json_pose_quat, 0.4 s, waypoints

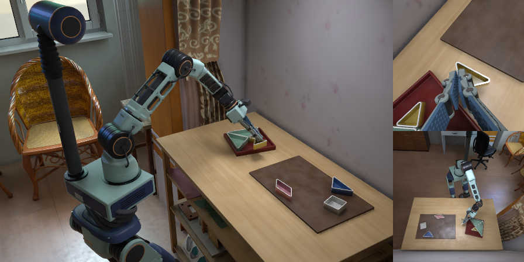R 663 -196 112, 27 -60 -76, -91 -42 1, 2. Base. Camera -702 -1068 1009, 65 60 -47, 66 -75 -5
{"arm": {"position": [0.663, -0.196, 0.112], "rotation": [0.190, 0.789, -0.506, 0.292], "gripper": 0.002}, "base": [0.000, 0.000, 0.000]}

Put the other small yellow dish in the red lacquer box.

{"arm": {"position": [0.681, -0.123, 0.093], "rotation": [0.223, 0.726, -0.592, 0.272], "gripper": 0.000}}
